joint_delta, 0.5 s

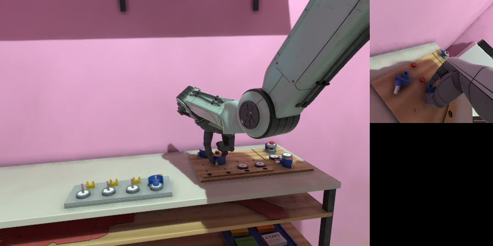R joints 69 32 63 -37 -94 88, 186 -610 35, 0 0 -100, -94 -35 0, 18, tips 19 28 149, 20 79 150, 8 52 89, -13 48 80. Torso joints 646. Base. Camera 385 254 378, -9 -97 -23, -99 10 -4

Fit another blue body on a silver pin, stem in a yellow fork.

R494497543498467476484t501507499i501493499m500500492r500500494 B500500500
